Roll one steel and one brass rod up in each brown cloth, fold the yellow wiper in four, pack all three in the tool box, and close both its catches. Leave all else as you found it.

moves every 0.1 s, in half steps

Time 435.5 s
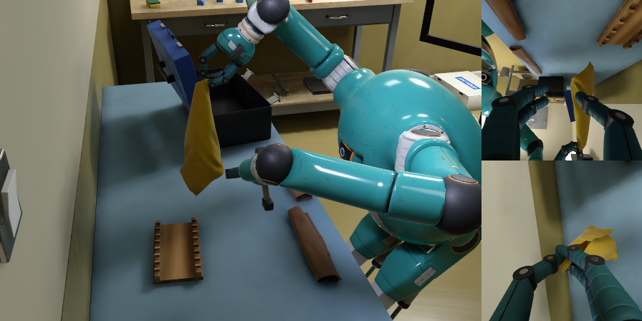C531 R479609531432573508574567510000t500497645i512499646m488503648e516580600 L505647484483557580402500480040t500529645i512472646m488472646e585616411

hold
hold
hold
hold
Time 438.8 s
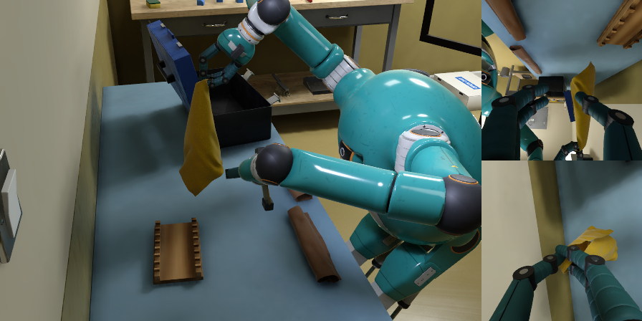C531 R479609532432573509573568508000t500497645i512499646m488503648e516580600 L505647484483557580402500480040t500529645i512472646m488472646e585616411

R500500500491510502500
R500500500489514502500
R502500498487518501500
R502500498485520503500e505492495
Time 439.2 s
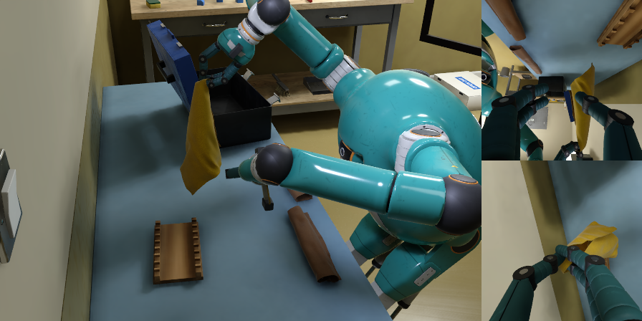C531 R479609531432573510573568495000t500497645i512499646m488503648e516580599 L505647484483557580402500480040t500529645i512472646m488472646e585616411

R502500500483524504500
R502498500481528504500
R500500500479530504500
R500500500478530506500
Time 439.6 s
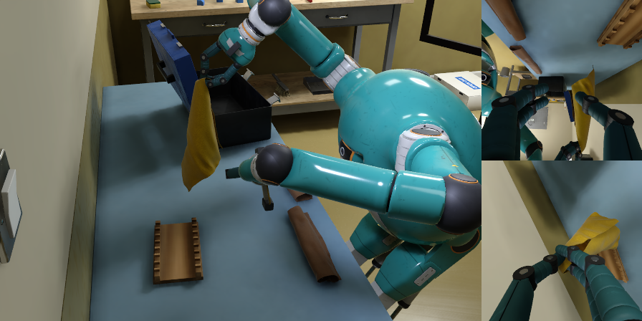C531 R479609531432573513567568471000t500497645i512499646m488503648e516579597 L505647484484557580402500480040t500529645i512472646m488472646e585615411

R502500500478530506500
R502500500476528505500
R502500498476528505500
R500500500479530504500
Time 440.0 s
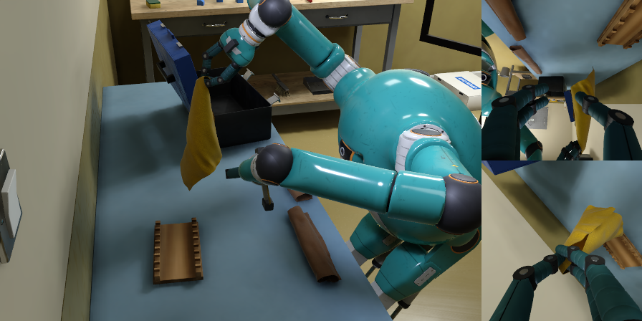C531 R479609531433572515556563447000t500497645i512499646m488503648e516579596 L505647484484557580402500480040t500529645i512472646m488472646e585615411

R500500500479530504500e506496491
R502500500478530506500
R504500499476530505500
R502500498477530503500
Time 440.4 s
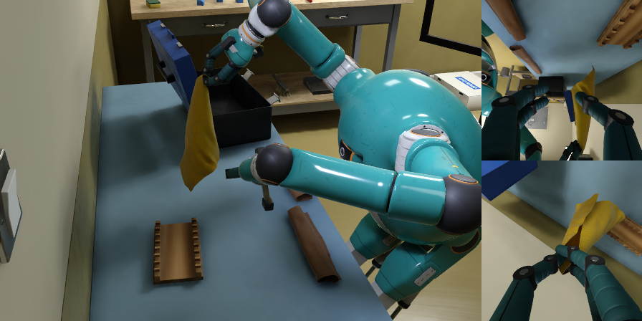C531 R480609532434573519539554426000t500497645i512499646m488503648e517579594 L505647484483557580402500480040t500529645i512472646m488472646e585616411

R500500500479530504500
R500500500478530506500
R502500500478530506500
R502500500476530505500
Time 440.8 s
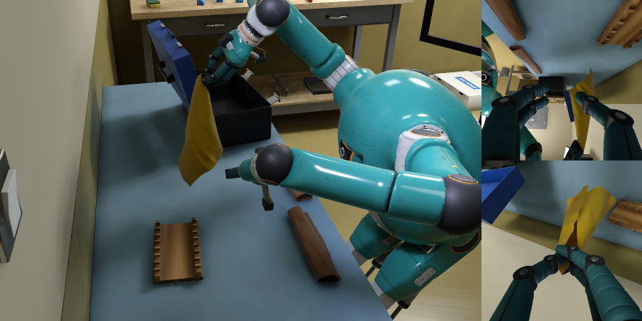C531 R480609532436574521519542411000t500498644i512499646m488503648e517579593 L505647484483557580402500480040t500529645i512472646m488472646e585615411

R502500500476530505500e505496497
R502500500479530504500
R502500498479528504500
R500500498479528504500
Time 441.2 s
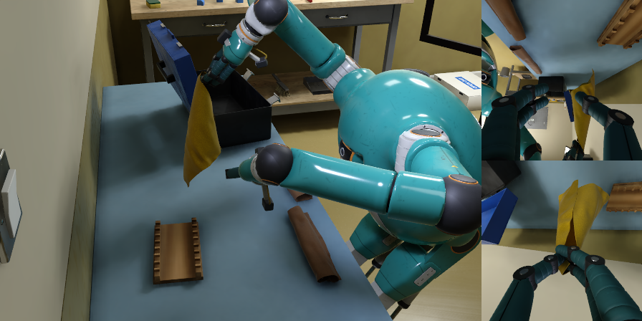C531 R481609532439576523498527404000t500498644i512499646m488503648e518579592 L505647484483557580402500480040t500529645i512472646m488472646e585616411

R500500500481526504500
R502500500483524504500
R502500500483522504500
R500498500485520503500
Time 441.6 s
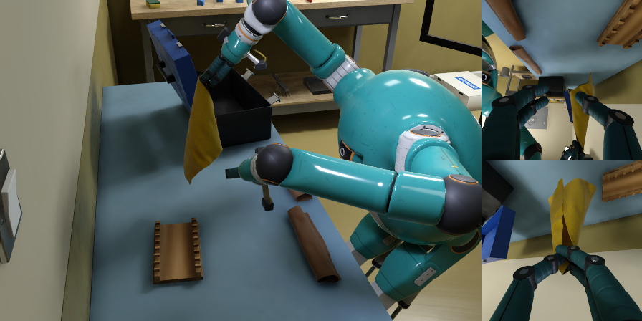C531 R481609531441577523479513403000t500498644i512499646m488503648e518579591 L505647484483557580402500480040t500529645i512472646m488472646e585616411

R500498502487518503500
R500500500489516502500
R500500500489514502500
R500500500491512502500
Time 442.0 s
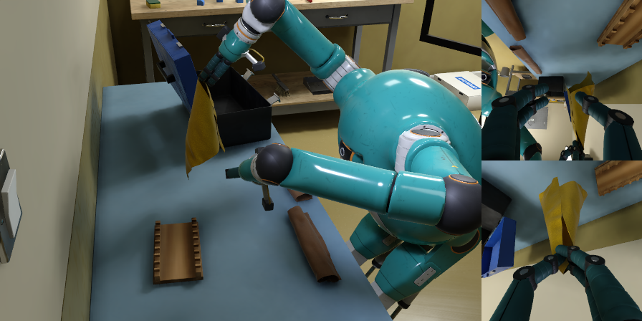C531 R481609532442578523467504406000t500498644i512499646m488503648e518579591 L505647484483557580402500480040t500529645i512472646m488472646e585616411

R502500500494508501500e503494503
R500500500496506501500
R500500500496504501500
hold
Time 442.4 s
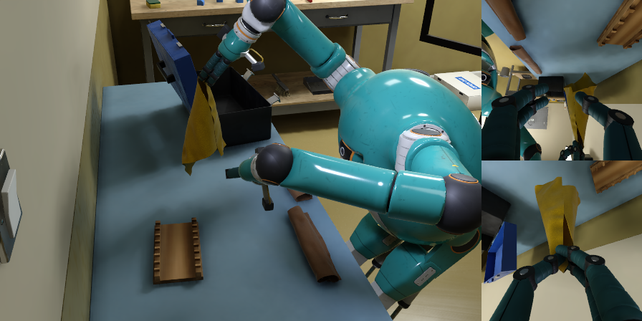C531 R481609532443579523462500407000t500498644i512499646m488503648e518579591 L505647484483557580402500480040t500529645i512472646m488472646e585615411

hold
hold
hold
hold
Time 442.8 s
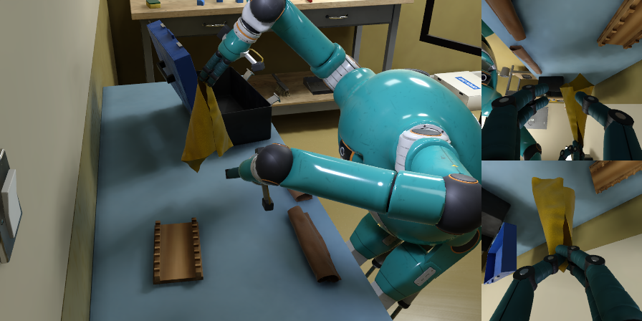C531 R481609532443579523462500407000t500498644i512499646m488503648e518579591 L505647484484557580402500480040t500529645i512472646m488472646e585615411

hold
hold
hold
hold
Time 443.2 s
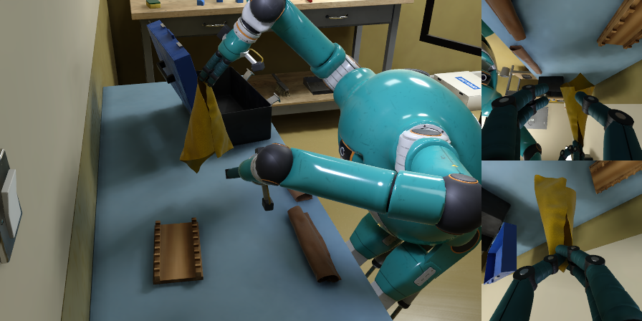C531 R481609532443579523462500407000t500498644i512499646m488503648e518579591 L505647484483557580402500480040t500529645i512472646m488472646e585615411

hold
hold
hold
hold
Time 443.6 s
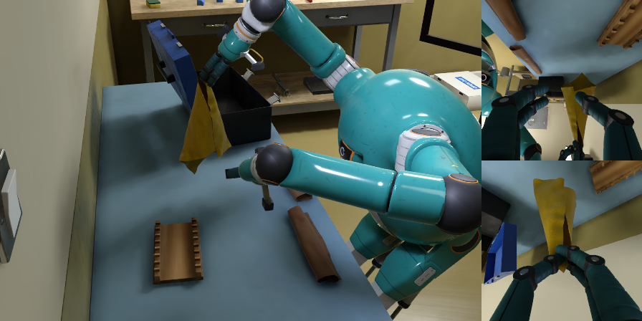C531 R481609532443579523462500407000t500498644i512499646m488503648e518579591 L505647484483557580402500480040t500529645i512472646m488472646e585615411

hold
hold
hold
hold
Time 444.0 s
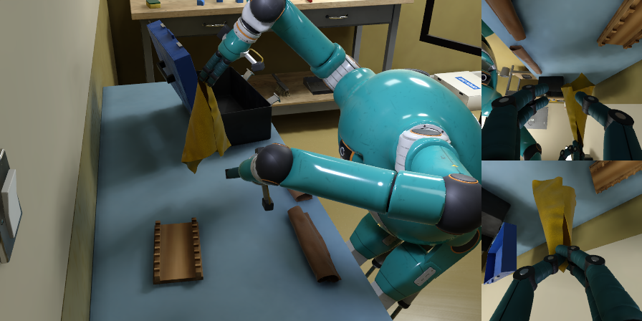C531 R481609532443579523462500407000t500498644i512499646m488503648e518579591 L505647484483557580402500480040t500529645i512472646m488472646e585615411

hold
hold
hold
hold
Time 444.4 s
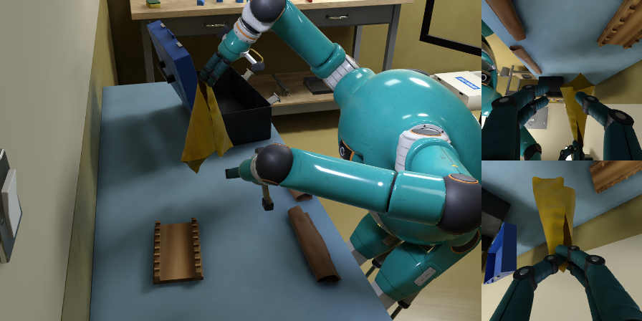C531 R481609532443579523462500407000t500498644i512499646m488503648e518579591 L505647484483557580402500480040t500529645i512472646m488472646e585615411

hold
hold
hold
hold
hold
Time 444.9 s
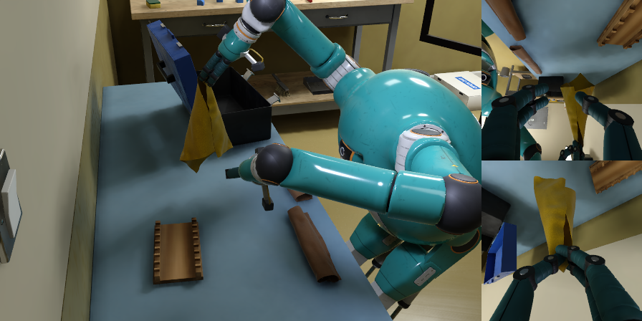C531 R481609532443579523462500407000t500498644i512499646m488503648e518579591 L505647484483557580402500480040t500529645i512472646m488472646e585615411

hold
hold
hold
hold
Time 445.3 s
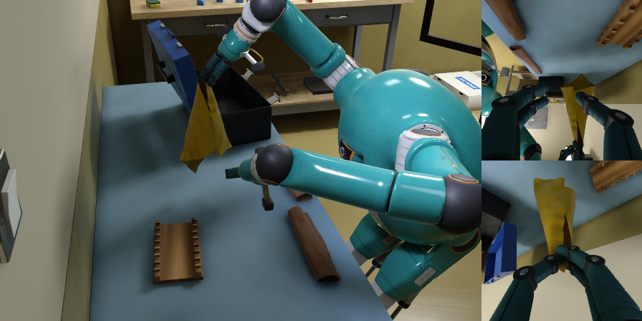C531 R481609532443579523462500407000t500498644i512499646m488503648e518579591 L505647484483557580402500480040t500529645i512472646m488472646e585615411

hold
hold
hold
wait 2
R500498500500496500500 L499502504502498500500t500495500i500505500m500505500
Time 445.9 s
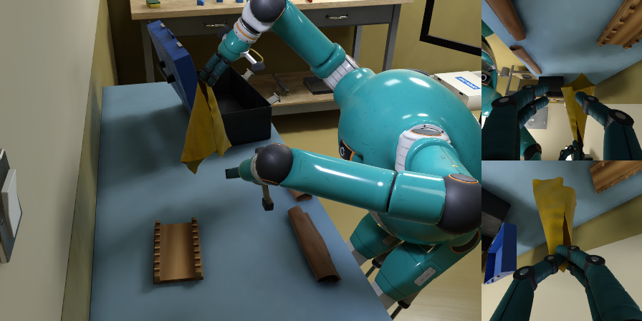C531 R481609532443579523463500407000t500498644i512499646m488503648e518579591 L505647484483557580402500480040t500529645i512472646m488472646e585615411

R500496502500492500500 L496504509506498501500
R502496502500486500500 L495506515510500502500t500499500i500500501m500501500
R502494500500478500500 L491510521512502503500t500494499i500504499m500504499
R500492502500472500500 L491512525516500503500t500499500i500501500m500501500
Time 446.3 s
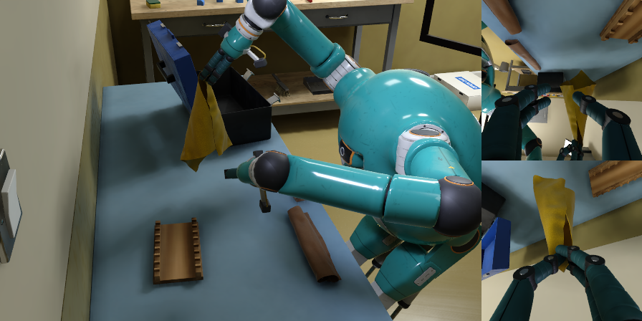C531 R481608532441579517472500404000t500498644i512499646m488503648e517579595 L504648487483552584402500480033t500525645i512475647m488476646e584616411

R499492504500468500500 L488512528520500504500t500492498i500507498m500506499
R500490502500466500500 L487514532521500505500t500501501i500500501m500500501
R500490502500464500500 L485514532521500505500
R500490502500464500500 L485514532520500504500i500498501
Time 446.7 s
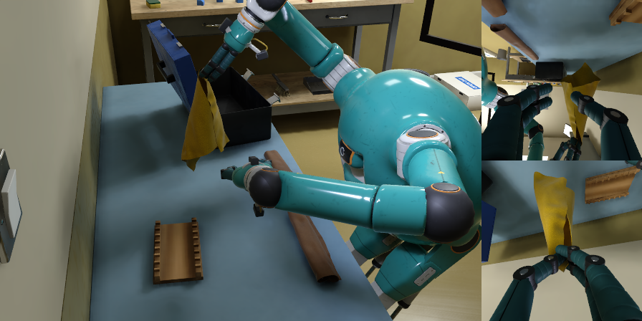C531 R481606532438579500500500400000t500498644i512499646m488503648e516580603 L500651495481537591402500480028t500523646i512478647m488478647e580619411

R500490502500466500500e500504539 L487516532520500504500t500502500m500499500
R500490502500466500500 L487516532521500505500
R499490504500466500500 L487514532521500505500
R499492504500466500500 L485514532520498504500
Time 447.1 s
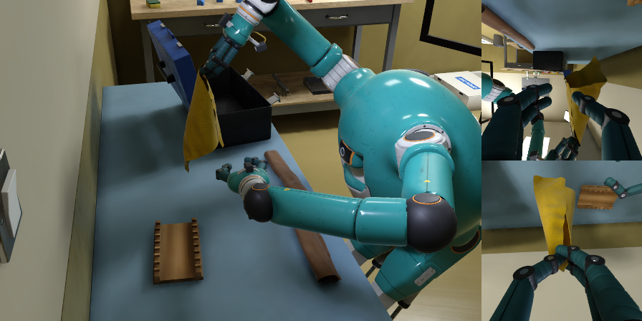C531 R481604532440579484526500403000t500498644i512499646m488503648e515582611 L498654502480522596402500480030t500524645i512477647m488477647e575625411

R500492502500466500500e485524530 L487514532520498502500
R500492502500468500500e481528522 L489514530520500502500
R498494502500472500500e486524519 L489512524518500504500
R498494502500476500500 L491510521514500503500e478520506
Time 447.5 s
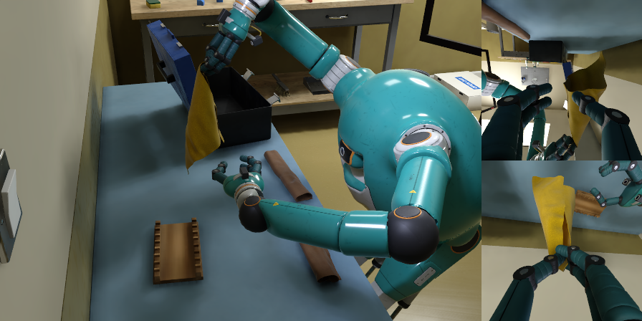C531 R481602532445579471547500412000t500498644i512499646m488503648e512587616 L495656508480508598402500479030t500524645i512477647m488477647e569632412

R500494502500482500500 L492506517510500502500e482514506
R500494500500488500500 L495504511507500504500
R500498500500492500500 L496504507
L499502504502500500500
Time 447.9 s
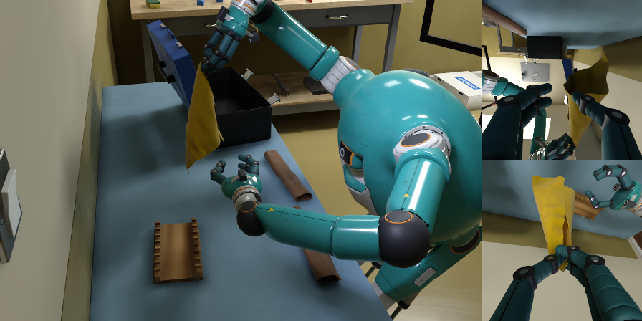C531 R481602532448579467554500416000t500498644i512499646m488503648e511589618 L494657510480504598402500480030t500524645i512477647m488477647e567635413

L500500502
hold
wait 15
L500500502500498498500
hold
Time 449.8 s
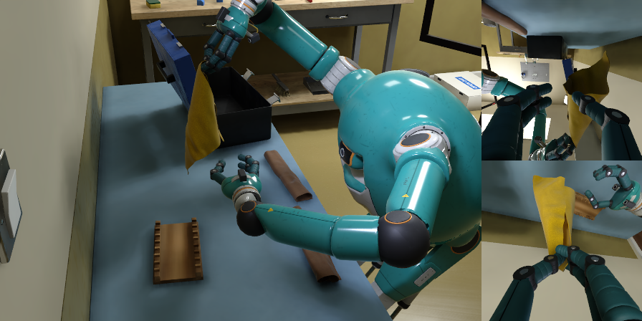C531 R481602532448579467554500416000t500498644i512499646m488503648e511589618 L494657511479504598402500479030t500524645i512477647m488477647e567635413

L501500504503498497500
L501502504503498497500
L501502506503496497500
L501500506503496497500
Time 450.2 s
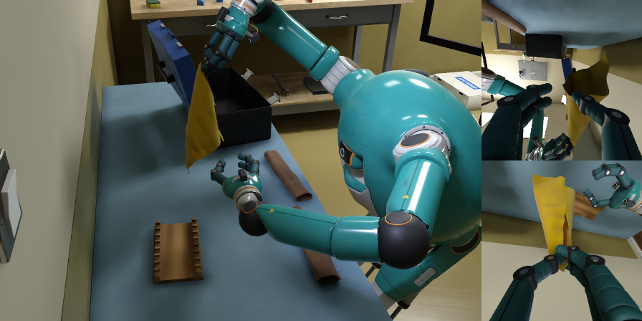C531 R481602532448579467554500416000t500498644i512499646m488503648e511589618 L494657511478503597403503478030t500524645i512477647m488477647e567636413

L502502509503496495500
L502502509501494494500
L502502511504494493500
L502502511504494493500
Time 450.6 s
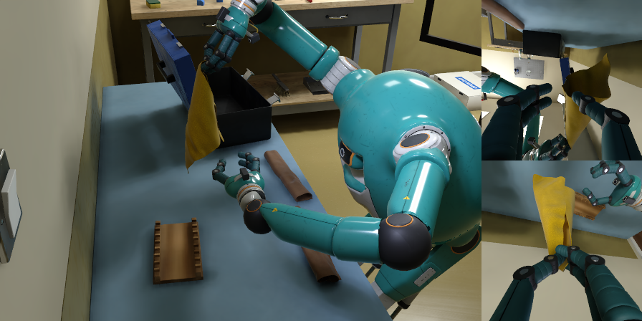C531 R481602532448579467554500416000t500498644i512499646m488503648e511589618 L494657513474501596404508473030t500524645i512477647m488477647e567636413

L501502513504494493500
L501502513504492493500
L501502513504492493500
L502502511504492493500
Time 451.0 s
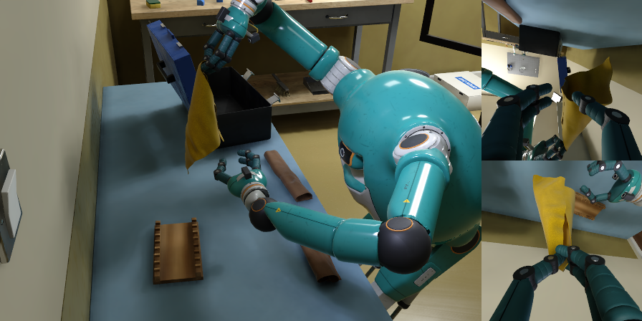C531 R481602532448579467554500416000t500498644i512499646m488503648e511589618 L495658516469501595406513469030t500524645i512477647m488477647e567638413

L500502510506492493500
L501502513506494493500
L501502513504494491500
L501502513504494491500
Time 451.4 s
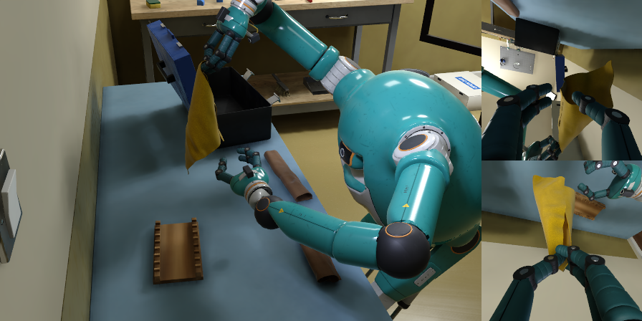C531 R481602532448579467554500416000t500498644i512499646m488503648e511589618 L495658519464499593409520465030t500524645i512477647m488477647e568641413

L501502513504492493500
L501502513504492493500
L502502511506494493500
L502502511506494493500
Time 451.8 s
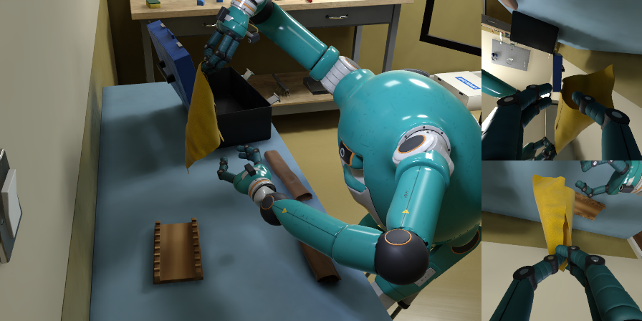C531 R481602532448579467554500416000t500498644i512499646m488503648e511589618 L495659521459499591412526461030t500524645i512477647m488477647e568645413

L501502513504492493500
L501502513504492493500
L501502513504494493500
L501502513504494493500
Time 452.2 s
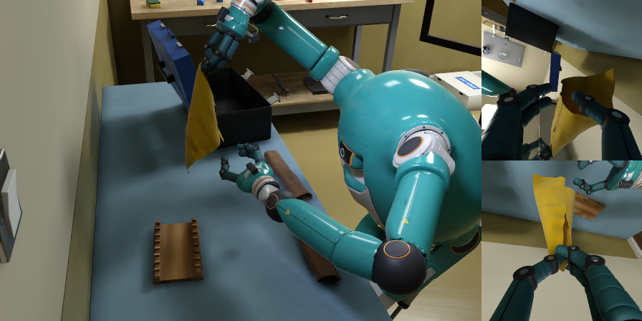C531 R481602532448579467554500416000t500498644i512499646m488503648e511589618 L495659524454498589416533457030t500524645i512477647m488477647e568651413

L501500515504494493500
L497500516503494495500
L492498517503496497500
L489498520
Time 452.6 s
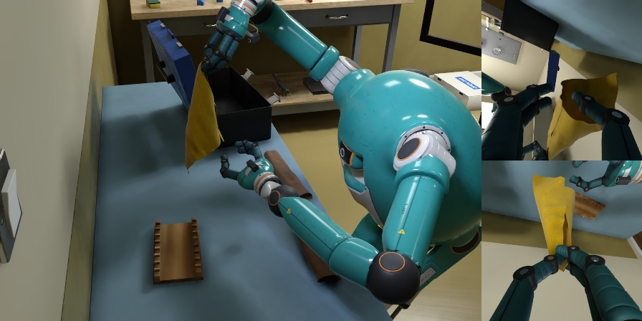C531 R481602532448579467554500416000t500498644i512499646m488503648e511589618 L494659526450498587419537455030t500524645i512477647m488477647e567659415

L487498524
L485498523
L487498520
L488496518
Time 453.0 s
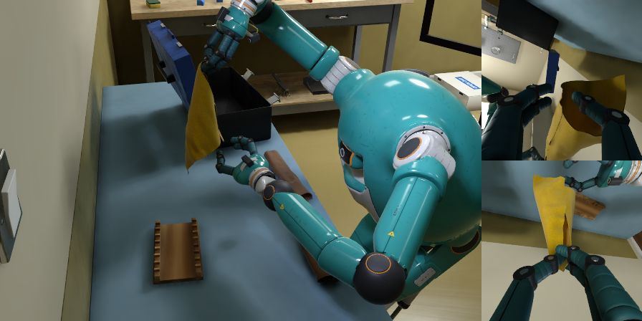C531 R481602532448579467554500416000t500498644i512499646m488503648e511589618 L491658532450498587419538455030t500524645i512477647m488477647e562662418

L489494514
L492492510
L492490507
L493488503
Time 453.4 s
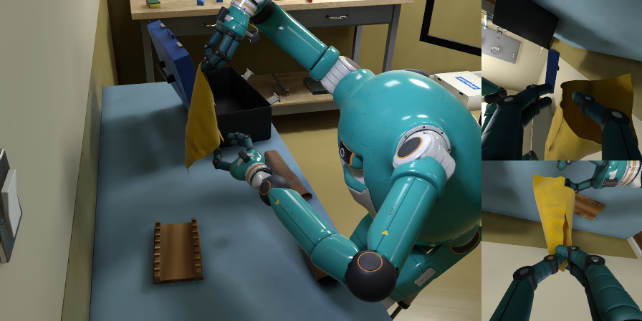C531 R481602532448579467554500416000t500498644i512499646m488503648e511589618 L489657534450498587419538455030t500524645i512477647m488477647e559662420

L494488501
L494490499
L496492499
L496492499
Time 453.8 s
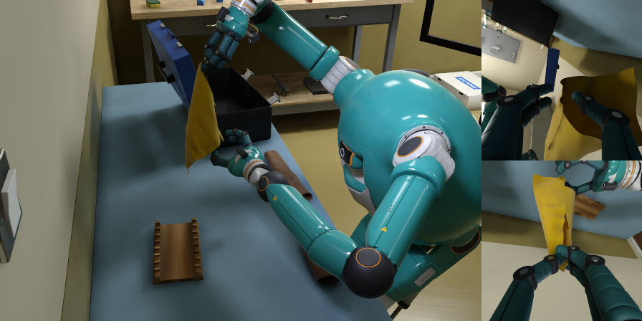C531 R481602532448579467554500416000t500498644i512499646m488503648e511589618 L488655534450498587419538455030t500524645i512477647m488477647e558660420

L496494499
L498496500
L500496500
hold
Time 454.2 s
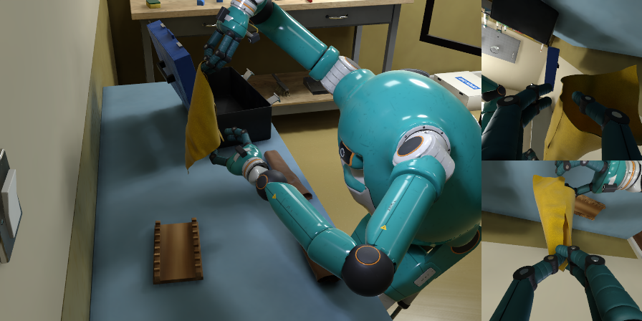C531 R481602532448579467554500416000t500498644i512499646m488503648e511589618 L488654534450498587419538454030t500524645i512477647m488477647e557659420

hold
hold
L498498500t500495500i500506500m500505500
hold
L498496500m500505500
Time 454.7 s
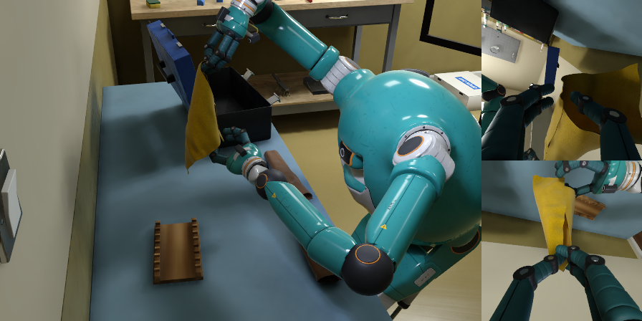C531 R481602532448579467554500416000t500498644i512499646m488503648e511589618 L487653534450498587419538454022t500520645i512482647m488481647e557658420

L498496500t500495500i500506500m500505500
L498496500t500495500i500506500m500505500
Lt500495500i500506500m500505500
L500498500t500495500i500506500m500505500
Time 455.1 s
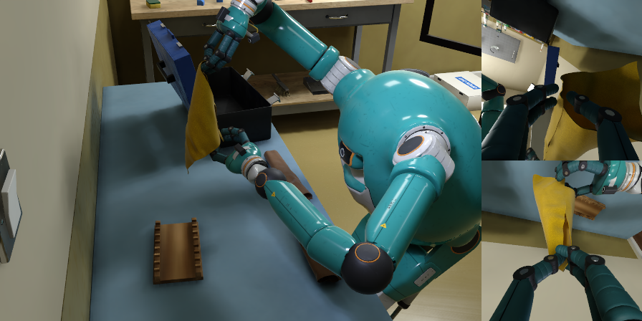C531 R481602532448579467554500416000t500498644i512499646m488503648e511589618 L487652534450498587419538454011t500515645i512488647m488486647e557657420

Lt500495500i500506500m500505500
Lt500495500i500506500m500505500
Lt500495500i500505500m500505500
Lt500495500i500505500m500505500
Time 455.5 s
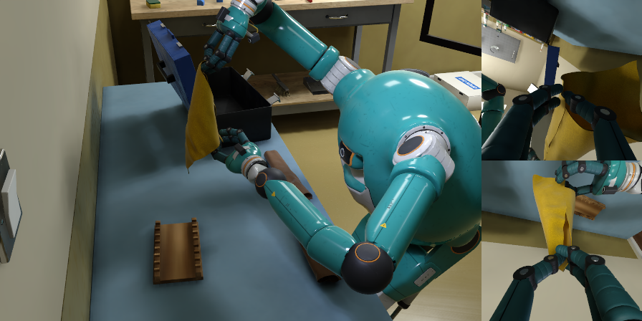C531 R481602532448579467554500416000t500498644i512499646m488503648e511589618 L487652534450498587419538454000t500509645i512494647m488492647e557657420

Lt500495500i500506500m500506500
Lt500495500m500506500
Lt500494500i500505499m500506500
Lt500497499m500503499
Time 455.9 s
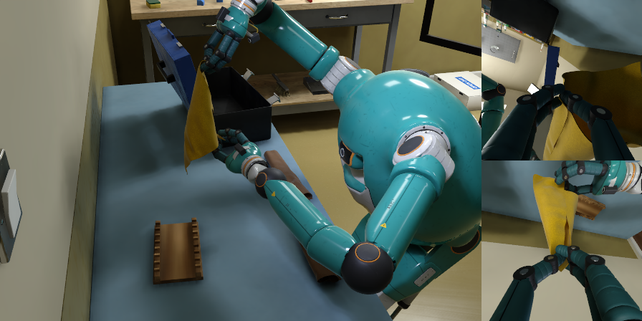C531 R481602532448579467554500416000t500498644i512499646m488503648e511589618 L487652534450498587419538454000t500507647i512497648m488494649e557657420

Lt500489494i500510495m500510495
Lt500481490i500516492m500517492
Lt500476486i500519489m500521489
Li500516491
